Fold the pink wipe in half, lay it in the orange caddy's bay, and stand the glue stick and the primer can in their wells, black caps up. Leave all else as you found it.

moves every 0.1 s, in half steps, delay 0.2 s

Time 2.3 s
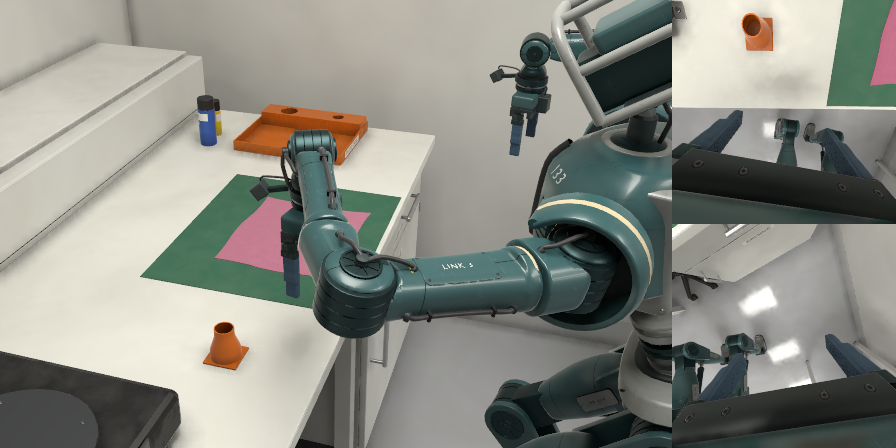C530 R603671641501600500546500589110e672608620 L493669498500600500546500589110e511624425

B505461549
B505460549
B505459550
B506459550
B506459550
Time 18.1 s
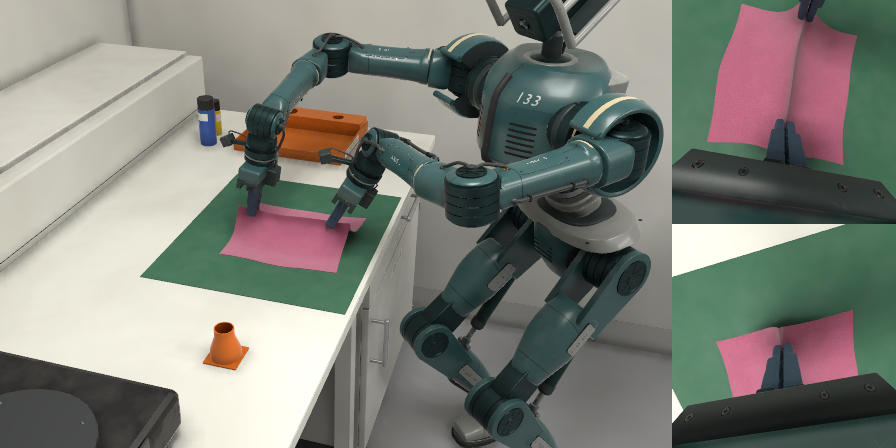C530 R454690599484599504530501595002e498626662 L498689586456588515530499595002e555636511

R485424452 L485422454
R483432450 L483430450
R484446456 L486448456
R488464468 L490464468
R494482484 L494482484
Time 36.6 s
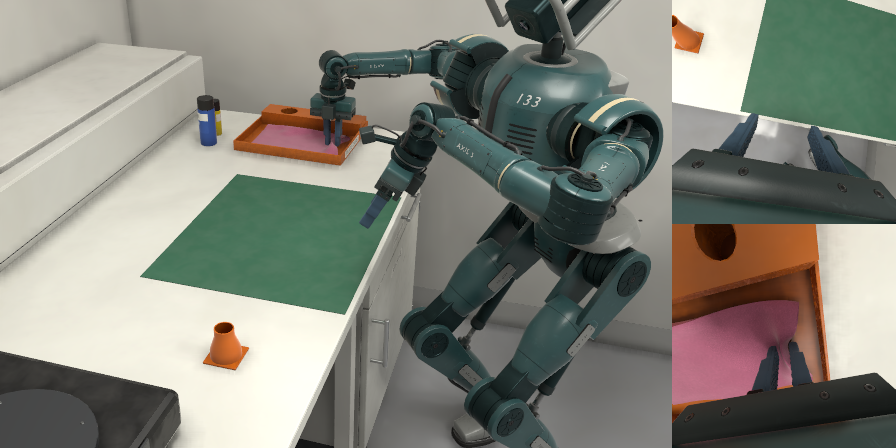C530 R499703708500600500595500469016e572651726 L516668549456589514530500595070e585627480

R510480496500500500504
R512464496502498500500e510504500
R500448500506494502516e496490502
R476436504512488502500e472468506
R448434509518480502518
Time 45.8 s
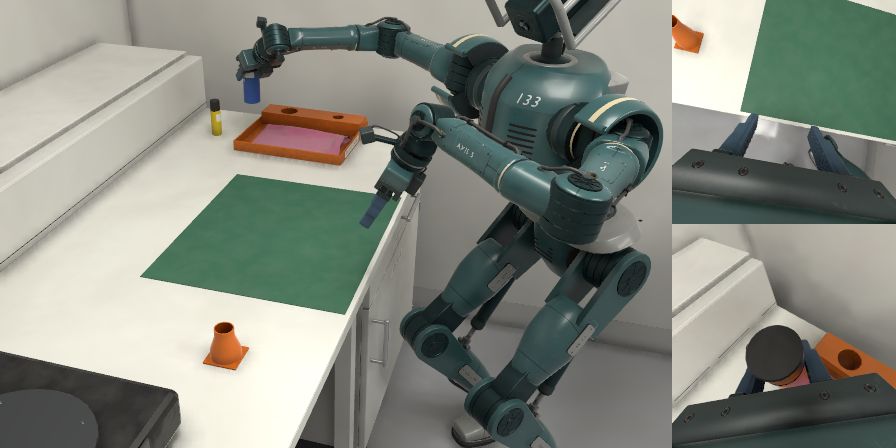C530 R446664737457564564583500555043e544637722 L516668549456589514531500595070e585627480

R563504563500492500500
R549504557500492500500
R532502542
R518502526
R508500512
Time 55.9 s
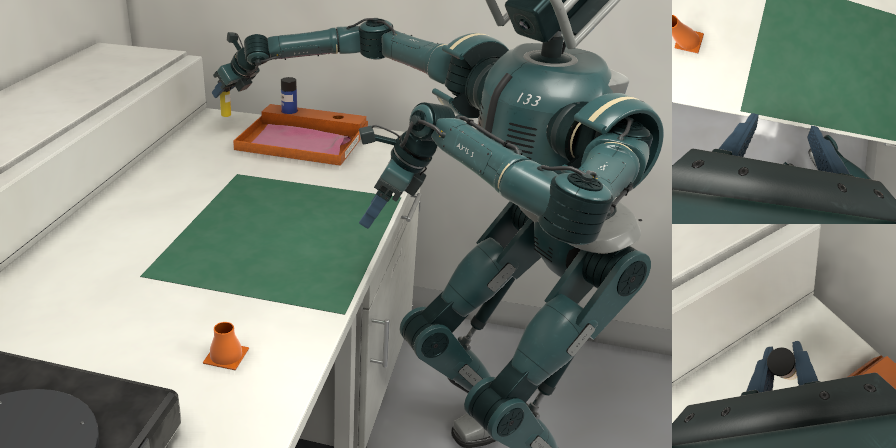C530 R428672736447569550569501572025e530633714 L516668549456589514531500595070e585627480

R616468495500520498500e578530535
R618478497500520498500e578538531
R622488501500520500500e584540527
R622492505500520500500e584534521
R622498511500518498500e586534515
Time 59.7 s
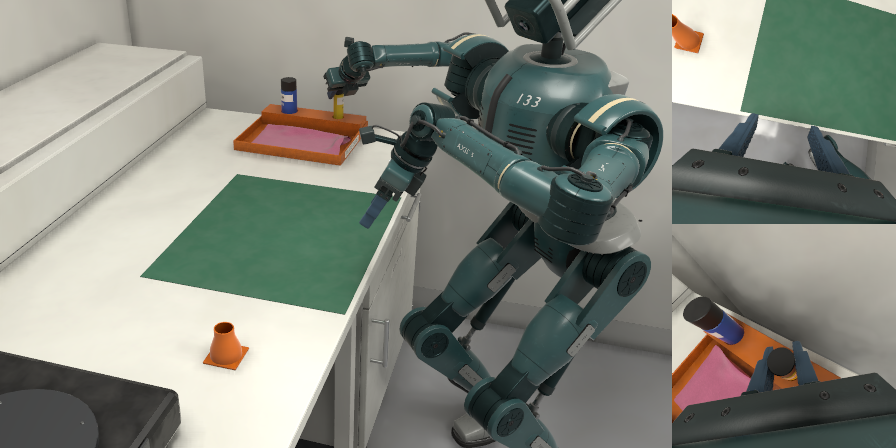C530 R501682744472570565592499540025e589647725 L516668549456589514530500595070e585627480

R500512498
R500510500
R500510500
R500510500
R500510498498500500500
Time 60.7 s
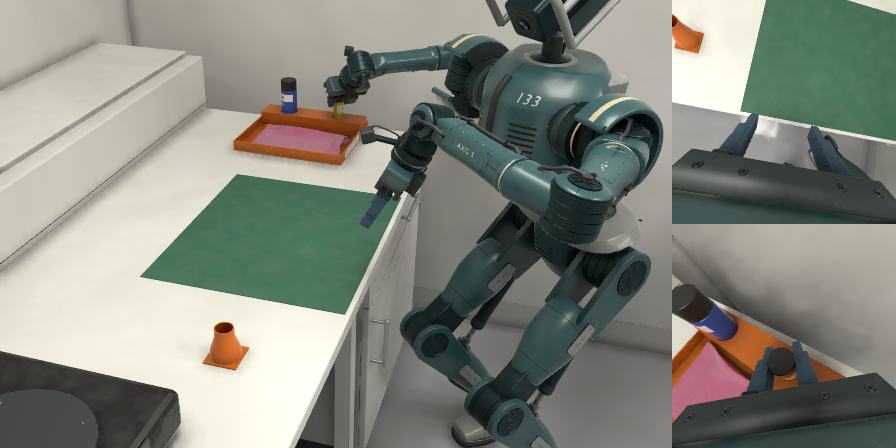C530 R501689744472571565592500540025e589647725 L516668549456589514530500595070e585627480

R500510498
hold
hold
hold
R500500498500500500522
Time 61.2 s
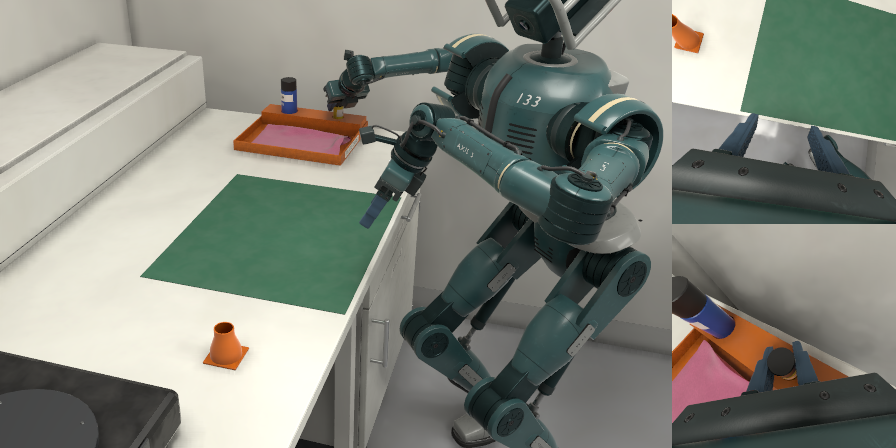C530 R501691744472571565592500540025e589648725 L516668549456589514530500595070e585627480

hold
R502500500
hold
hold
hold
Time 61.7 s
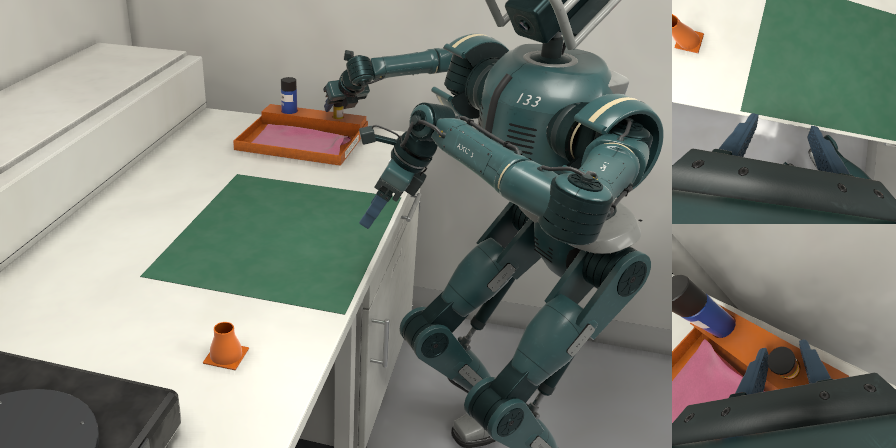C530 R501691744472571565592500540047e589648725 L516668549456589514530500595070e585627480

R500494498
R502482496
R504464490500500500511
R508442484e502496500
R510424484500500500532e500498500
R510410488e496494502
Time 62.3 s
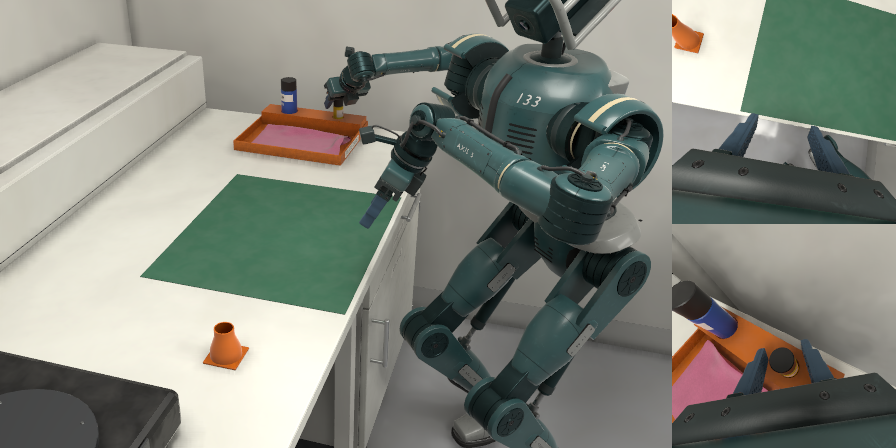C530 R502683742472571565592500540057e589647725 L516668549456589514530500595070e585627480

R514406498e500476504
R516406506e502466504
R516420510e500476502
R514444510e502480500
R510472508e508486500
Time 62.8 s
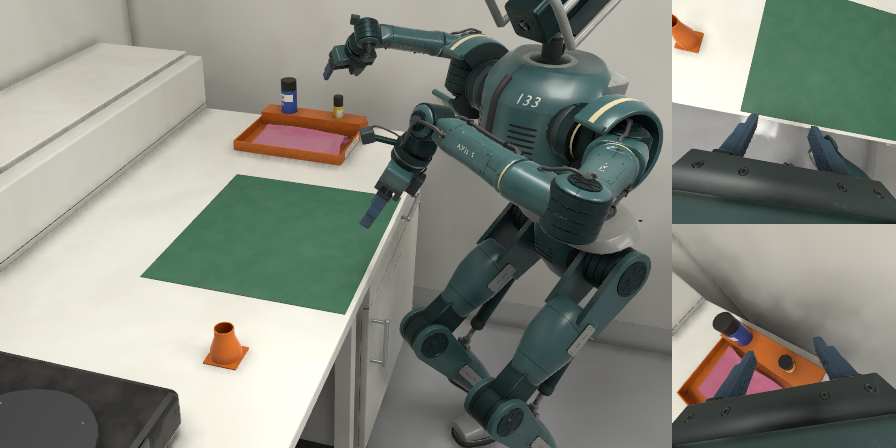C530 R505661741472571565592500540079e590642726 L516668549456589514530500595070e585627480

R506490504e506492500
hold
hold
hold
hold
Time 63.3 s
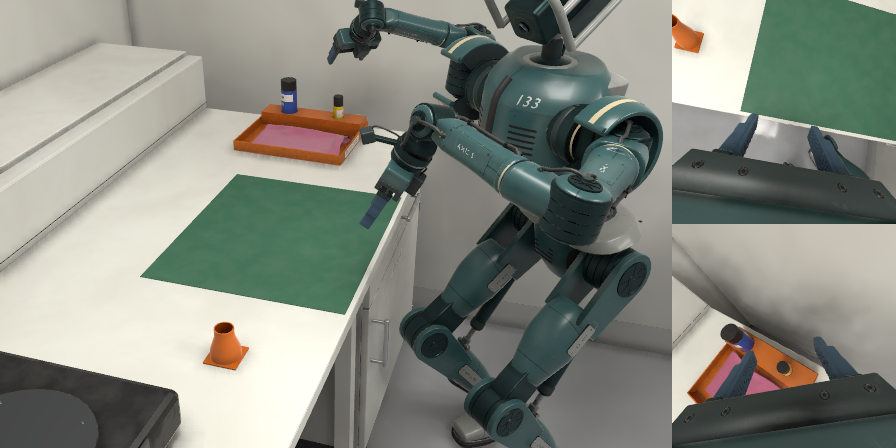C530 R507656742472571565592500540079e591640726 L516668549456589514530500595070e585627480

hold
hold
hold
hold
hold
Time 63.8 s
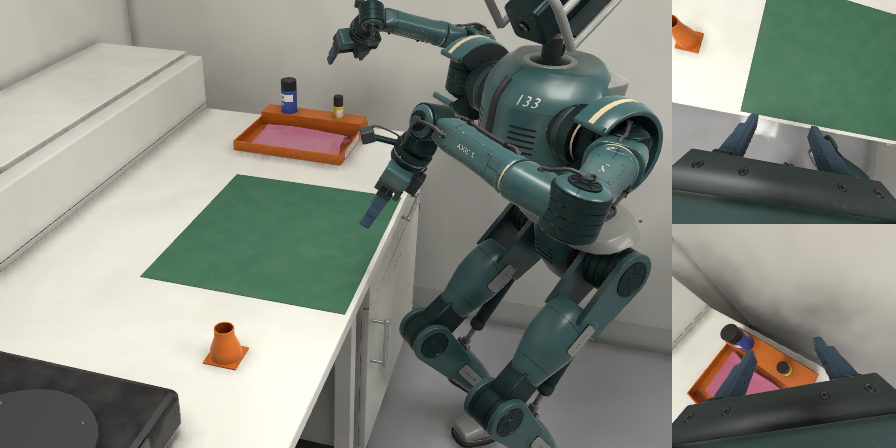C530 R507656742472571565592500540079e591640726 L516668549456589514530500595070e585627480

hold
hold
hold
hold
hold
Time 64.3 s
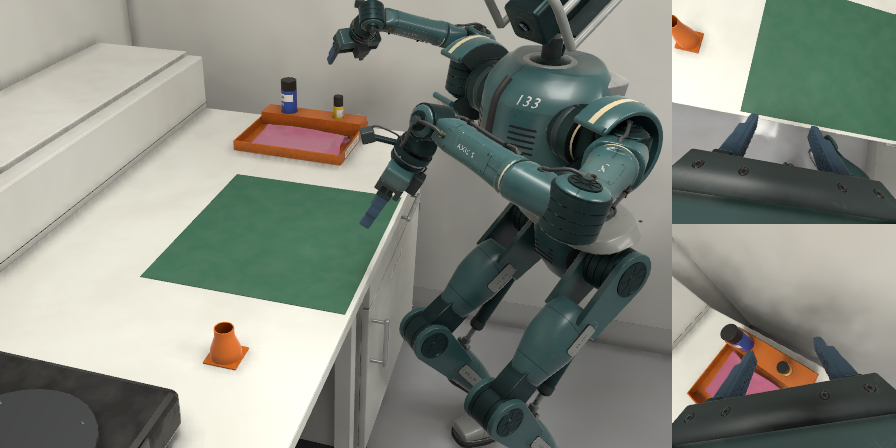C530 R507656742472571565592500540079e591640726 L516668549456589514530500595070e585627480

done
